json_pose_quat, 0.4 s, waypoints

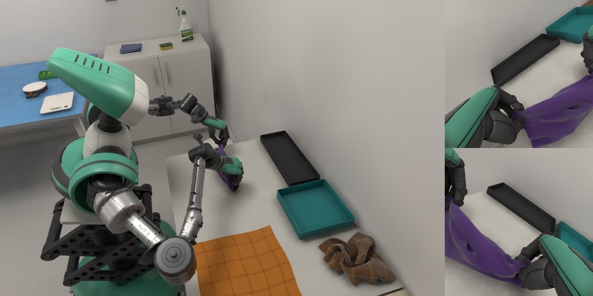R 500 -104 48, 0 15 -99, 99 12 2, 0, tips 7 51 120, 21 49 124, 3 62 128, -13 49 122, -28 50 109. L 505 82 66, 0 -14 -99, -100 8 -1, 0, tips 18 -49 120, 24 -61 126, 5 -54 124, -12 -53 121, -28 -54 109. Base. Camera 331 -846 802, 15 77 -63, 97 -24 -5
{"right": {"position": [0.500, -0.104, 0.048], "rotation": [0.049, -0.660, -0.748, -0.055], "gripper": 0.000, "thumb": [0.007, 0.051, 0.120], "index": [0.021, 0.049, 0.124], "middle": [0.003, 0.062, 0.128], "ring": [-0.013, 0.049, 0.122], "little": [-0.028, 0.050, 0.109]}, "left": {"position": [0.505, 0.082, 0.066], "rotation": [0.047, 0.674, -0.735, 0.053], "gripper": 0.000, "thumb": [0.018, -0.049, 0.120], "index": [0.024, -0.061, 0.126], "middle": [0.005, -0.054, 0.124], "ring": [-0.012, -0.053, 0.121], "little": [-0.028, -0.054, 0.109]}, "base": [0.000, 0.000, 0.000]}

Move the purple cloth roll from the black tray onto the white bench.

{"right": {"position": [0.504, -0.110, 0.039], "rotation": [0.048, -0.661, -0.747, -0.056], "thumb": [0.017, 0.056, 0.119], "index": [0.020, 0.045, 0.122], "middle": [0.004, 0.050, 0.123]}, "left": {"position": [0.515, 0.088, 0.049], "rotation": [0.043, 0.674, -0.735, 0.056], "thumb": [0.019, -0.069, 0.109], "index": [0.019, -0.040, 0.118], "middle": [0.005, -0.049, 0.121]}}
